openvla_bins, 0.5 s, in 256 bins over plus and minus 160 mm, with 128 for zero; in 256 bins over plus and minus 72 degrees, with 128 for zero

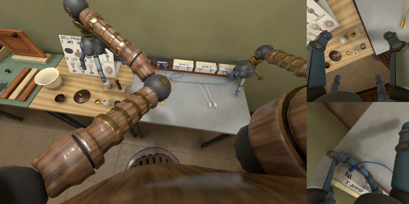R 630 -187 958, 3 33 94, -99 -13 7, 19, tips 0 -19 163, 145 0 158, 0 20 163, -145 0 158. L -278 -211 694, 0 48 88, 98 -16 8, 195, tips 0 110 179, 110 0 179, 0 -110 179, -110 0 179. Base. Camera 797, 0 -47 -88

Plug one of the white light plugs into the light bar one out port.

127 122 108 128 128 128 26 128 128 128 128 128 128 128 128 128 128 128 128 128 128 128 128 128 128 255 128 128 128 128 128 128 128 128 128 128 128 128 128 128 128
